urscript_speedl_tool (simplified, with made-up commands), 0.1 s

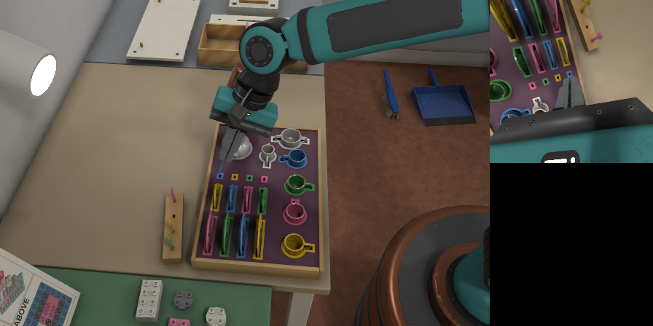R -36 645 564, -34 91 -23, -94 -32 14, 2. Camera 731, 0 77 64, 100 0 0

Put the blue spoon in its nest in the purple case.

speedl(in_tool([-0.008, -0.007, 0.018, 0.00, 0.00, 0.00]), a=5)
rq_move(255)
